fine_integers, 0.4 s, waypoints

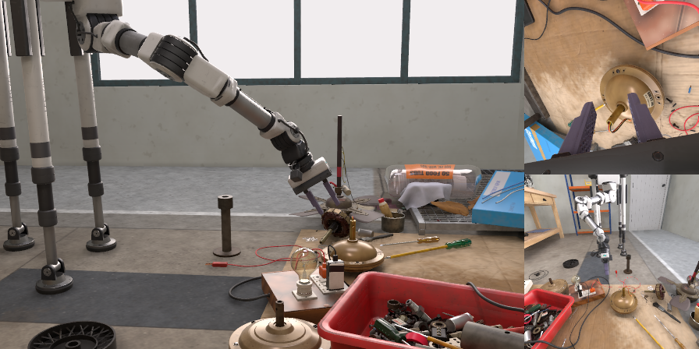R 869 -52 216, 51 6 -86, -86 -1 -51, 40. Camera 870 -1581 627, -11 97 -21, 99 11 -2
86936,-5156,21626,-19191,18790,-4692,4000

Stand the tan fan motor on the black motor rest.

89220,5004,23459,-21310,16742,-3106,4000
